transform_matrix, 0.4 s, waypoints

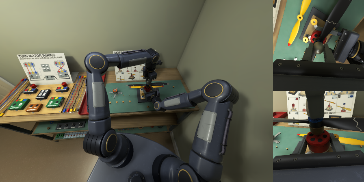R 545 114 115, 74 61 -26, 64 -77 0, 57. L 543 112 197, 1 0 -100, -67 -74 0, 27. Base. Head 20 52. Camera 45 27 715, 58 21 -79, 35 -94 0
right matrix: 0.199 0.637 0.745 0.545 0.170 -0.771 0.614 0.114 0.965 0.004 -0.261 0.115; gripper: 0.057
left matrix: 0.743 -0.669 0.008 0.543 -0.669 -0.743 -0.001 0.112 0.007 -0.005 -1.000 0.197; gripper: 0.027
base: 0.000 0.000 0.000
head: 0.352 0.902

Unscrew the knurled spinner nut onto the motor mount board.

right matrix: 0.200 0.636 0.745 0.545 0.168 -0.772 0.613 0.114 0.965 0.003 -0.262 0.115; gripper: 0.047
left matrix: 0.976 0.217 0.004 0.543 0.217 -0.976 0.000 0.112 0.004 0.000 -1.000 0.197; gripper: 0.000
head: 0.350 0.901
